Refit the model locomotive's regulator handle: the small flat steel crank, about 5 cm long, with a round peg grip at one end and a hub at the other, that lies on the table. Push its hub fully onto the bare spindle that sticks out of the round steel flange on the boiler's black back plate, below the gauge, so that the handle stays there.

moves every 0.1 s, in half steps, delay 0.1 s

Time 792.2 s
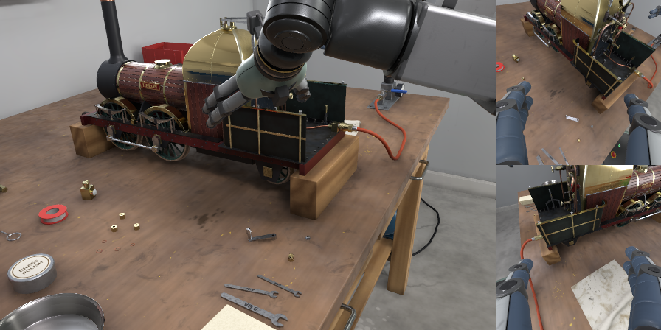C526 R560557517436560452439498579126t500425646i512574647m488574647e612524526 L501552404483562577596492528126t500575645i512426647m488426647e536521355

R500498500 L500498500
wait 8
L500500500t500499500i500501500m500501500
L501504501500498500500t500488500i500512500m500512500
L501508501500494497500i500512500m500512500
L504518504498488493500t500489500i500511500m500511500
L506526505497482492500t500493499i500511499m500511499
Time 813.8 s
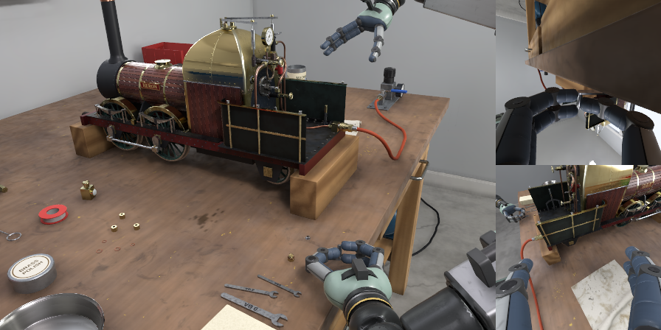C526 R560557517436560452439498579126t500425646i512574647m488574647e612524526 L533611390498515599400499498002t500511629i512492630m488492630e555589333

Lt500495498i500505499m500506497
hold
hold
hold
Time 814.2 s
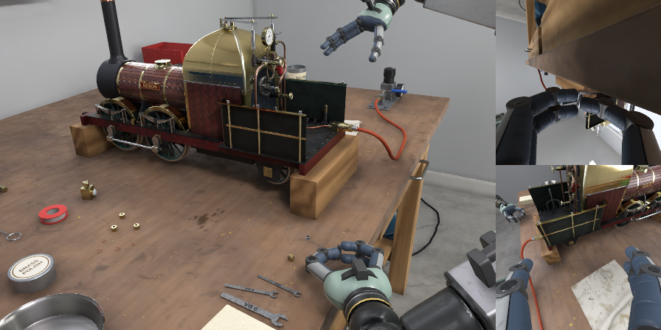C526 R560557517436560452439498579126t500425646i512574647m488574647e612524526 L533611390498515599400499498001t500511629i512492631m488493630e555589333

hold
R500500500 L500500500
R500502500 L500502500
R500504500 L500504500
R500506500e500508500 L500506500e501508501
R500508500e500510500 L500508500e500510500
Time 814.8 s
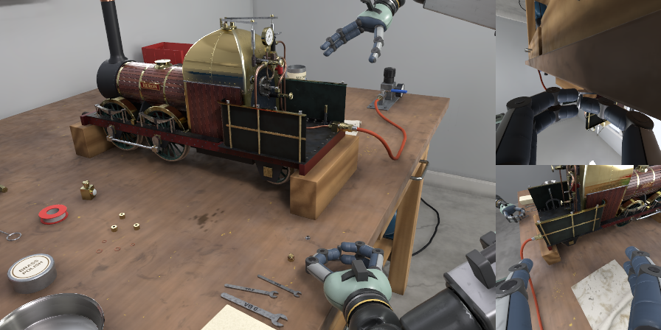C526 R560557517436560452439498579126t500425646i512574647m488574647e612525526 L533611390498515599400499498001t500511629i512492631m488493630e555590333

R500510500 L500510500
R500508500 L500508500
R500506500e500508500 L500506500e500508500
R500508500 L500508500
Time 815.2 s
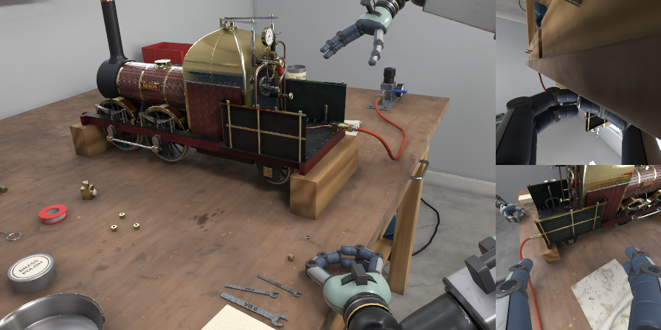C526 R560559517436560452439498579126t500425646i512574647m488574647e612526526 L533613390498515599400499498001t500511629i512492631m488493630e555591333

hold
R500504500 L500504500
hold
hold
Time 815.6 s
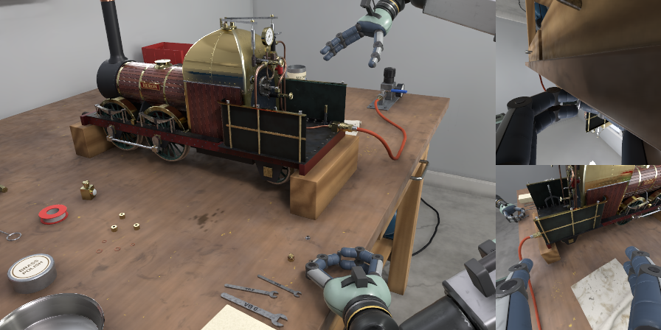C526 R560560517436560452439498579126t500425646i512574647m488574647e612528526 L533614390498514599400499498001t500511629i512493631m488492631e555592333

R500498500 L500498500
hold
hold
hold
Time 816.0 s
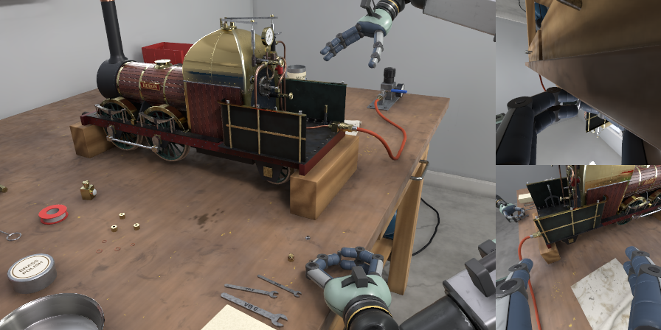C526 R560560517436560452439498579126t500425646i512574647m488574647e612528526 L533614390498515599400499498001t500511630i512493631m488493630e555592333

hold
Lt500496498i500502499m500504498
Lt500499500i500501500m500501500
Lt500502500i500498500m500498500
Lt500504500i500496500m500496500
Lt500507500i500491500m500492500
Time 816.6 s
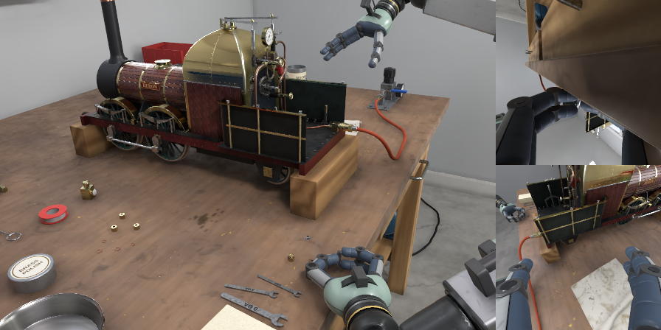C526 R560560517436560452439498579126t500425646i512574647m488574647e612528526 L533614390498515599400499498003t500512630i512492631m488492631e555592333

Lt500507500i500488500m500491500
Lt500504500i500489500
Li500491500
hold
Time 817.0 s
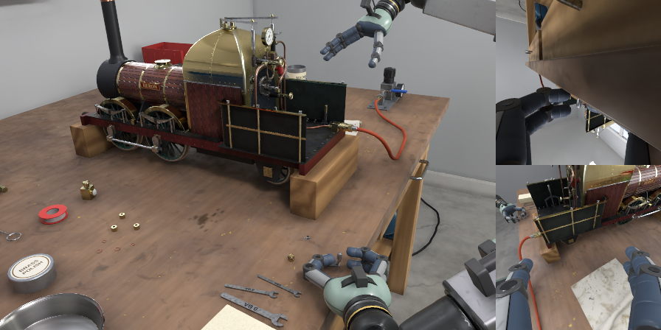C526 R560560517436560452439498579126t500425646i512574647m488574647e612528526 L533614390498515599400499498021t500519630i512480631m488483631e555592333

hold
L500494500i500499500
L500480500i500501500
L500464500i500502500
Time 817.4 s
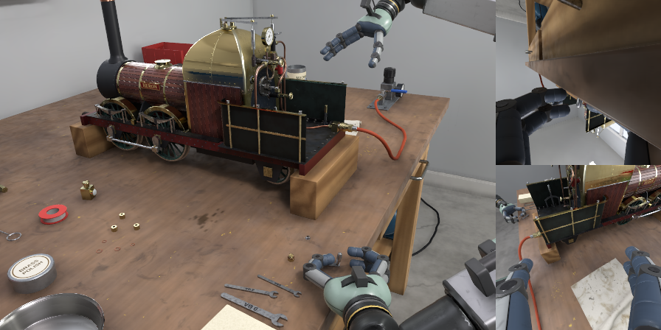C526 R560560517436560452439498579126t500425646i512574647m488574647e612528526 L533613390498515599400499498022t500519630i512478631m488482631e555591333

L500450500i500504500
L500444500499502504500
L497452497494508519500i500503500
L494462495486514536500
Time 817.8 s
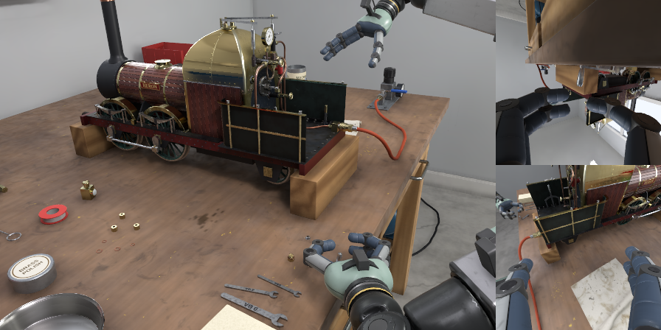C526 R560560517436560452439498579126t500425646i512574647m488574647e612528526 L533606389498515599400498499020t500519630i512481631m488482631e556586333

L491472492479522553500
L490478491475526566500
L488486492474530574500
L488492492474532576500
